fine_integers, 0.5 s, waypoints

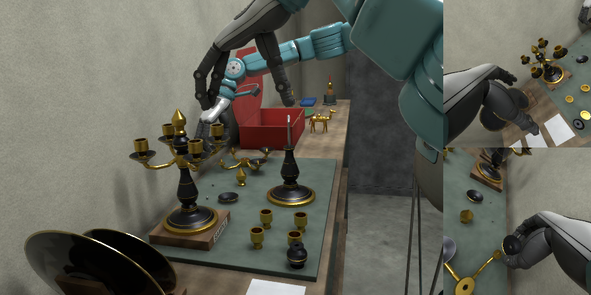R 649 -147 95, 0 0 -100, 51 86 0, 45, tips 15 15 124, 22 76 125, 4 74 125. L 417 298 312, 0 0 -100, -100 0 0, 96, tips 15 12 123, 21 -106 124, 4 -106 125. Camera 268 810 408, 34 -89 -30, -94 -33 -8
64934,-14707,9549,-8351,-30284,-26,4461,1495,1544,12417,2172,7562,12544,398,7447,12484,41749,29789,31201,-22209,22216,0,9600,1522,1202,12309,2117,-10567,12423,412,-10621,12529

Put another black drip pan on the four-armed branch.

64111,-15301,7829,-8367,-30298,-12,3018,1572,2189,12352,2139,7017,12480,402,7315,12455,41751,29802,31206,-22209,22215,-3,9600,1522,1202,12309,2117,-10567,12424,412,-10621,12529
